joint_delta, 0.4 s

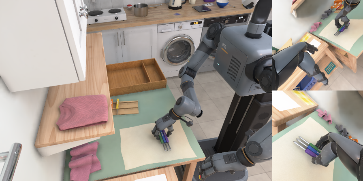R joints 30 7 -66 94 -5 -88 74, 474 116 850, -1 0 -100, 100 2 -1, 38, tips 17 21 124, 26 75 124, 6 75 124, -14 43 56. L joints -1 145 -44 129 -130 -13 -115, 341 399 961, 0 -1 -100, -97 24 0, 96, tips 17 13 122, 29 -106 123, 6 -107 125, -18 -107 121. Torso joints 695. Base. Camera 681 720 1699, -9 -76 -64, -99 16 -5

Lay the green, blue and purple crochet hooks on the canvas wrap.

R499499498497498502502485t501510498i500495500m500495499r500500500 B500500500
